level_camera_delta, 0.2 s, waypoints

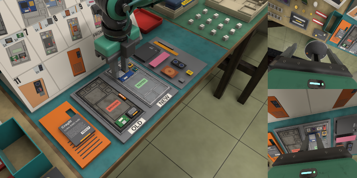R -35 431 430, 1 100 0, 68 -1 73, 25. L -195 233 47, 0 100 0, 49 0 87, 110. Camera 467, 1 77 64, 100 -1 0

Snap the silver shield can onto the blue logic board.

R500498499 L500500500500500500500
